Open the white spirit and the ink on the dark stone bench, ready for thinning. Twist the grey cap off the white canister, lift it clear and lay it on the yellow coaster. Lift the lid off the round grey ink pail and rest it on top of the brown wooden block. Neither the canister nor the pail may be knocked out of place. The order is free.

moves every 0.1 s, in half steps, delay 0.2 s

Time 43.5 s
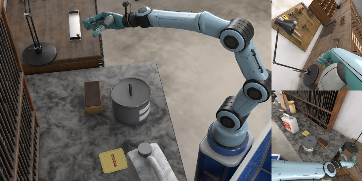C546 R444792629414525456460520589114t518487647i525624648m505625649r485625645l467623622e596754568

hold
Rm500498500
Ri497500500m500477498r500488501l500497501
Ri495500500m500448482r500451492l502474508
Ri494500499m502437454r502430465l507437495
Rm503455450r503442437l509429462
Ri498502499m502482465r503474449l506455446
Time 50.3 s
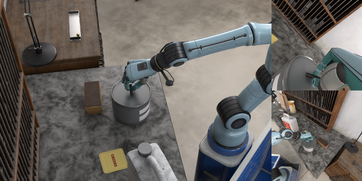C546 R491806548474594522404478484000t518543647i520565649m507552584r489548575l475547567e640753567

R500460500m500500496r500501497l500500497
R498452499r499501497
R500450500m500500497r499501497l500501498
R500460500
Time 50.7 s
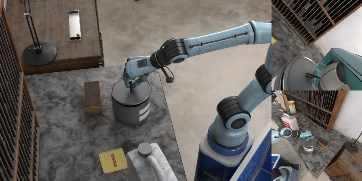C546 R491800548474594522404478484000t518543647i519565649m508552578r489548570l475547563e640752567

R500476500m500501497r500501498l500501499
R500492500
Rr500502499l500501499
hold
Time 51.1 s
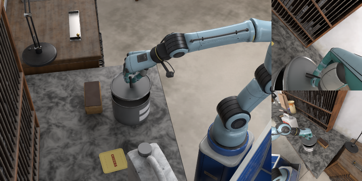C546 R490794548474594522404478484000t518543647i519565649m508553575r488549567l474549561e640751567

hold
R489498503500498500500
R472498511500496500500
R454498519500490500500
R441496526500486500500
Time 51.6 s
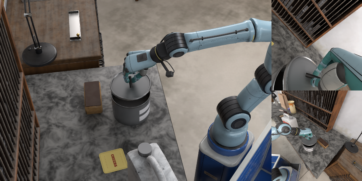C546 R490794548474594522404478483000t518543647i519565649m508553575r488551567l474549561e640751567

R430494531500484500500
R418494536500482500500
R409494539500480500500
R399494543499478502500
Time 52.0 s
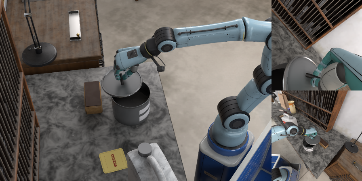C546 R479794552473594520406478475000t518543647i519565649m508553575r488551567l474549561e632749563

R394496546499476502500
R392502547501476502500
R401522544501476502500
R415550537499480502500
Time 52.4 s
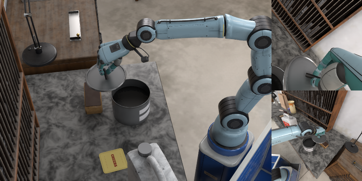C546 R461793560471594516410478463000t518543647i519565649m508553575r488551567l474549561e615746560

R439576527499486502500
R463590515499492502500
R486590507
R496584501
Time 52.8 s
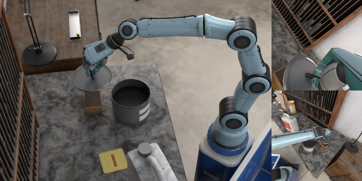C546 R447802566469594513415478453000t518543647i519565649m508553575r488551567l474549561e598747562

R500574500
R500560500
R502548501
R502538501
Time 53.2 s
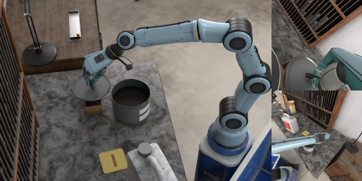C546 R446816566468594512415478452000t518543647i519565649m508553575r488551567l474549561e594749562

R502524499
hold
R500502500
hold
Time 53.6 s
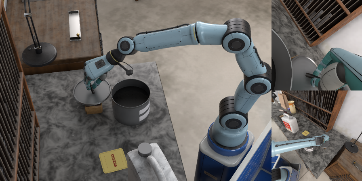C546 R446823566468594512415478452000t518543647i519565649m508553575r488551567l474549561e593751562

hold
Rt506536483i507465481
Rt503518494i503482493
R500498500t499500500i500499500
Rt500499500i500501500
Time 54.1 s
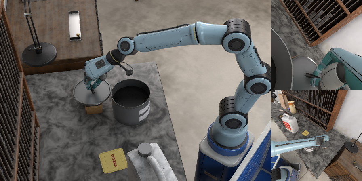C546 R446823566468594512415477452000t518543647i519565649m508553575r488551567l474549561e593751562

R500494500
R502484499t500500499i500500499
R505468497t500500499i500501499
R507448496t500496500i499506500m500500501r500499501l500500501
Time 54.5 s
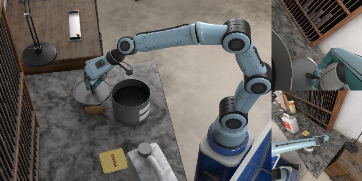C546 R446823566468594512415478452002t518540648i519567649m508553575r488551567l474549561e593751562

R509436496t500492500i499510500m500499506r500500504l500498504
R509430496t500493501i499510501m500499505r500499504
R509432496m500499508r500498508l501498506
R507452498m500500505l501500504
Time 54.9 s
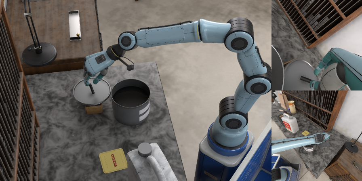C546 R447814566468594512415477452010t518535647i519574649m508552578r488550569l474548563e596749562

Rm500501505r500499506l501500504
Rm500500503
Rm500500503l500500502
Rl500500502
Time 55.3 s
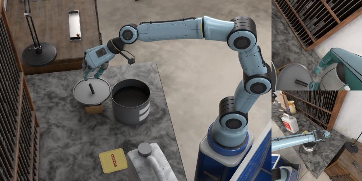C546 R448806565468594512415478452015t518532648i518579650m508552585r488548577l475547569e598748562

Rm499500502
Rt500495501i500507501m499500506
Rt500482503i500518502m498505527
Rt500467501i503533501m498532551
Rt501463498i507535498m500560551
Rt501473496i508524497m501559531l501499500
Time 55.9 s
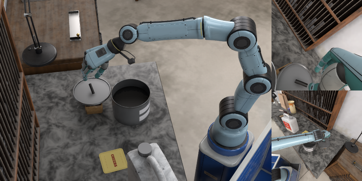C546 R448806565468594512415478452020t517530649i518583650m507552592r488548578l474547571e598748562

Rt500486497i506512497m502541508
Ri503504499m501519501
hold
Rm500503500
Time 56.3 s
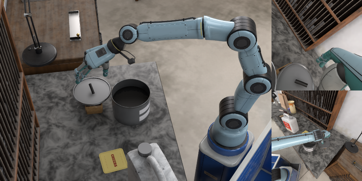C546 R448806565468594512415478452109t518490648i526622649m507612649r488548578l475547571e598748562

hold
R501494498t500506502i500498501m500498500
R504474493498502499500t500510501i500495501m500495500
R509448482496504499500t500512501i500492501m500492500
R523430452492512500500t500511500i500491500m500490500
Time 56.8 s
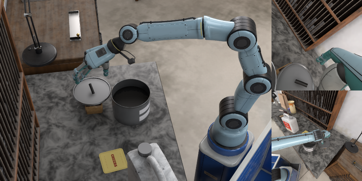C546 R448806565468594512415478452114t518488647i528624649m507624649r488548578l475546571e598748562

R537426423486520498500t500509500i500490500m500489500
R554432392480526499500t500510500i501490500m500489500
R560440377476530498500t500510500i501490500m500490500
R567448367472534497500t500510500i500490500m500490500
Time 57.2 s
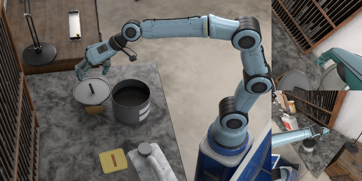C546 R452796558469595510412476458091t518503648i528612650m507612649r488548578l475546571e603746561

R568452363472534497500t500502500i500491500m500495500
R568454363472536497500t500502500i500497500m500495500
R566454363474534495500t500502500i500497500m500495500
R566454363477536494500
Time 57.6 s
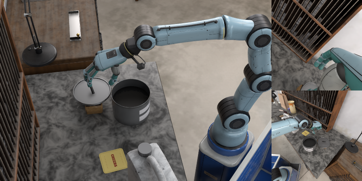C546 R463786535472596502406473480068t518514648i528599650m507600649r488548578l475546571e614745561

R566452363482534491500t500503500i500497500m500498500
R567452361486534490500t501514499i499492499m500494499r500500498l500501498
R565454360490534485500t500500499i500499500m500499500r500500501l500501500
R565454358495534482500i500502500m500501500r500500501l500500501
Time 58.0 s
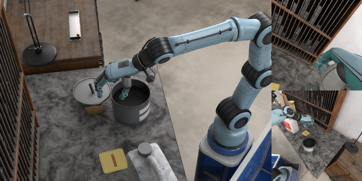C546 R475778511474597494403475504062t518516648i528596650m507596649r488548578l475546571e616745564

R563456358499534479500t500493500
R564454356502534478500
R563456358502534478500
R562458363502532478500
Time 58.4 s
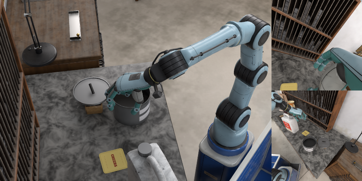C546 R487770487481598495405483525060t518517648i528595649m507595649r488548579l475547571e605744558

R558462371502528478500
R549468387501524480500
R539476409503520482500
R525486445
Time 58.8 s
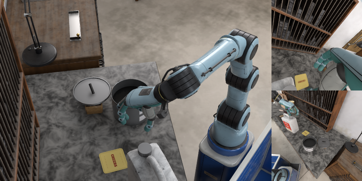C546 R498762463492600499410493543061t518516648i528595649m507595649r488548579l475547571e591746537

R511496474500506492500
hold
hold
R498502499
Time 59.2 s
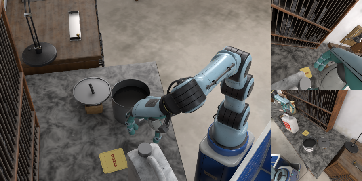C546 R504759451499600500414499551061t518516648i528595649m507595649r488548579l475547571e584750522

hold
hold
hold
R498498499
hold
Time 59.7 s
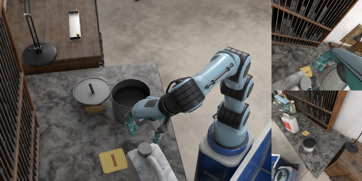C546 R504759451500600500414500552061t518516648i528595649m507595649r488548579l475547571e584750521

hold
hold
R502526501500498500500t500501500i500499500m500499500
R502554501
R502578501500498500500
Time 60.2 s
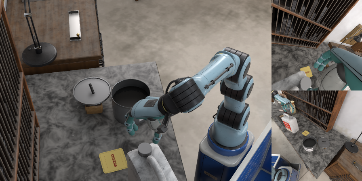C546 R504759451500600500414500552061t518516648i528595649m507595649r488548579l475547571e583751521

R502584501500498500500
R502574501
R502558501
R502532501
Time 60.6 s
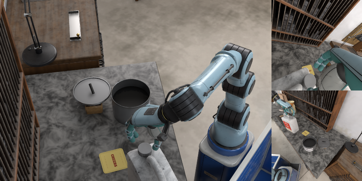C546 R504770451500600500414500551060t518517648i528594649m507595649r488548579l475547571e586749526

R502514501
hold
hold
hold
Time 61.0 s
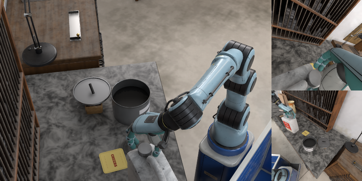C546 R504777451500600500414500550060t518517648i528594649m507594649r488548579l475547571e588749528

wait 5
Rt500503500i500496500m500497500
Rt500505500i500495500m500495500
Ri500495500
Rt500504500i500494500m500495500
Rt500504500i500494500m500495500
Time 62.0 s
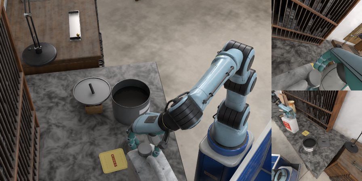C546 R504778451500600500414500550054t518519648i528591650m507592649r488548579l475547571e588749529

Ri500494500m500495500
Rt499504500i500494500m500495500
Rt499504500i500499499m500495500
Rt500505499i500495499m500497499
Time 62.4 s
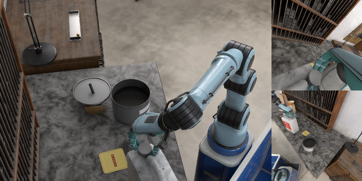C546 R504778451500600500414500550043t518524648i528585650m507585649r488548579l475547571e588749528

Rt502521496i499487497m500491497r500501497l500500497
Rt503535489i498480494m500484493r500500496l501500497
Rt504539487i497478494m500481493l501500497
R502498501500494500500t503533490i497480495m500483495r500500497l501501497
R502500501500486500500t502528492i497483496m500486496r500500497l501501497
R500502500500474500500t503530491i497482495m499485495r500500497l500501497
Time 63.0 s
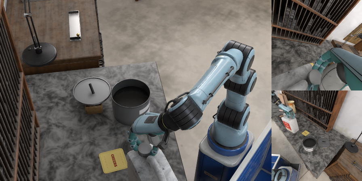C546 R504778451500600500414500550037t518527648i529582649m507583648r489548575l475547568e588749529

R500502500500462500500t502534489i497480494m499483494r500500497l500500497
R501502498500448500500t502538487i497478494m500482493r499501497l500500497
R501500498498434499500t500540486i497477493r499501497l500501497
R501500498498418499500r500501497
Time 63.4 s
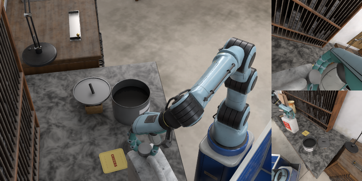C546 R504778451500600500408500539037t521527648i528583649m506581649r489548572l475548564e590748532

R502500499498404499500t497539486i498476493r500501498
R502500499498394499500r500501498l500501499
R502498499498392499500
R502498501498394499500m499481492r499502499
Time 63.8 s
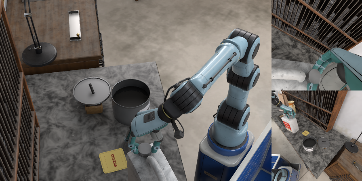C546 R504778451500600501400500496037t522527648i528583650m507581649r488549568l474549561e595745543

R502498501498396499500
R501498502498402499500
R501496502498414499500
R501496502498430499500
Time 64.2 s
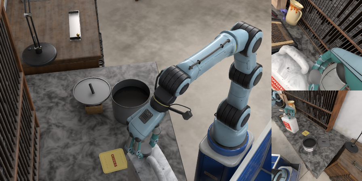C546 R504778451500600501423501437037t517528648i530582649m507583649r488551567l474549561e598744550

R501496502498458499500t505539486
R499496502499480498500
hold
hold
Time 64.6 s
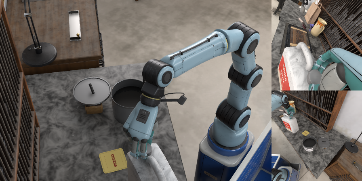C546 R504777451499600500457500410037t517527648i529582649m506583649r488551567l474549561e595744549

hold
Rt502527493i497485496m500487496
R502498501500502500500t500506499i499496499m500497499
Rt500499500i500501500m500501500
R502498501502502501500
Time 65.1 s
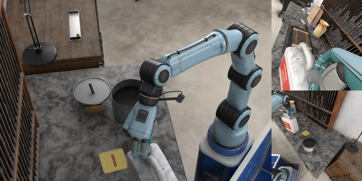C546 R504777451500600500459500409037t517527648i529582650m506583649r488551567l474549561e594745549

R502498501502502501500
R500498500500506500500t500499500i500500499m500500499
R500498500500524500500t500497500i500503500m500503500
R500500500500548500500t501493500i500507500m500507500r500499502l500498504
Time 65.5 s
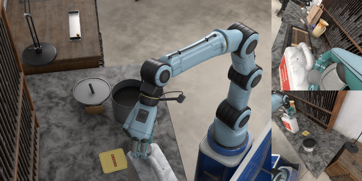C546 R504777451500600500458500409042t517525648i529585650m506585649r488551567l474549561e594744549

R502500501500572500500i499510500m501509500r500498508
R502500501500586500500t500496500i499505500m501505500r500499506l501497504
R502500501500596500500t500499500m501500500r500499503l501499505
R500500500501602502500t500501500i500498500r500500502
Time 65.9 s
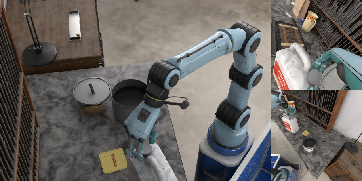C546 R504777451501600500433500426056t518519648i529593649m507593649r488549572l474547564e597744550

R499500498501606502500i500499500m500499500r500500502l501500504
R499500498501614502500r500500502
R501500498502622501500r500500502l500500502
R500500500502616501500r500500502l500500501
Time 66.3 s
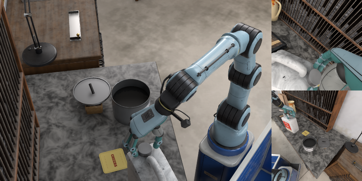C546 R504777451501600499402501478055t518519648i529592649m508592649r488549575l475546569e598744548

R500500500504600501500
R500500500504566501500r500499501
R501502498504534499500r500499501
Rr500499501
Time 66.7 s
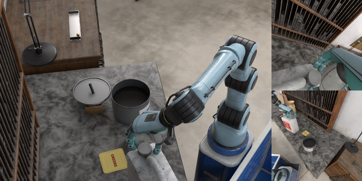C546 R504777451499600499409500542055t518519648i529592649m507592649r488549577l474546571e591747534

hold
hold
Rt500501500i500498500m500499500
R500500500500498500500t500505500i500495500m500496500
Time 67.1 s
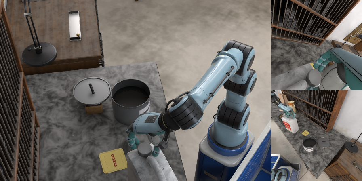C546 R504777451500600500414500550055t518519648i529592649m507592649r488548578l474546571e588748529

Rt500508500i500492500m500492500
R500500500500494500500t500510500i500490500m500490500
R500500500500476500500t500509500i500494500m500495500
R500500500500450500500t500505499i499496499m500497499
R502500501500416500500t502521494i498489497m500491496r500500497l501501498
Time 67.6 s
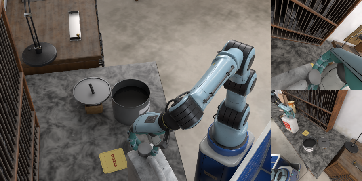C546 R504777451500600500413500549041t518526648i529585650m507585649r488548578l474546571e588748529

R502500501498392499500t503535488i498482494m499483493l501501497
R501498502498382499500t504539486i498479494m499481493r500500496
R501496502498384501500t504540486i497478494m500480493r500500497l501501497
R501496502498390501500r500500497l501501497
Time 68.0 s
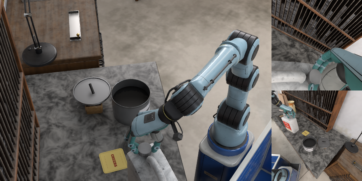C546 R504777451501600501400501509038t518528648i528584649m507584648r488548576l475547569e594746539

R502496501496396501500r500500497
R500498500496400499500t503539486r500501497l500500497
R500498500496406499500
R500496500498414499500m499480493r500501497l500500497
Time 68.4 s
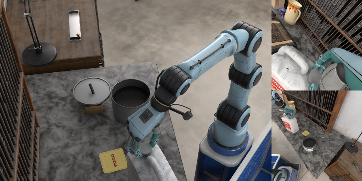C546 R504777451500600501421501439037t518528648i528584649m507584649r488548572l475548565e598744550

R500496500498438499500
Rt505539486r500501497l500501498
hold
hold
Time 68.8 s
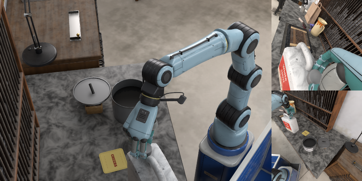C546 R504777451500600500457500410037t517528648i528583649m507583649r488549569l475548562e595744549

Rt504540485r499502499l500501499
Rt504534489i498482495m500484495r499501499l500501500
Rt501515497i499492498m500493498r500501500
R502498501t500499500i499500500m500499500r501499501l500499501
R502498501500502500500i500501500m500501500
Rr500499500
R500500500500502500500t501500500i500501500
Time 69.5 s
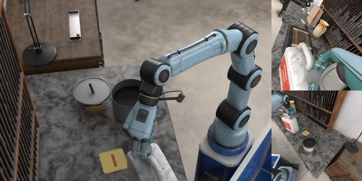C546 R504777451500600500459500409039t517527648i528584649m507584649r488550567l474550561e594744549

R500500500500504500500t500498500i500502500m500501500
R500500500500520500500t500494500i500505500m500506500r500499502l501500502
R502500501500542500500t500492500i500507500m501510500l500500503
R502500501500568500500t500495500i500505500m501507500r500499507l501499503
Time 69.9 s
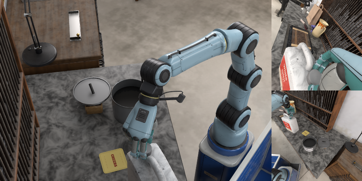C546 R504777451500600500458500409043t518525648i528586650m506586649r488549567l474549561e594744549

R502500501500584500500i500502500m501502500r500499505l501497504
R501500498500594500500t500501500m500498500l501498504
R501498498501600502500r500500502l501499503
R501498498501604502500r500500502
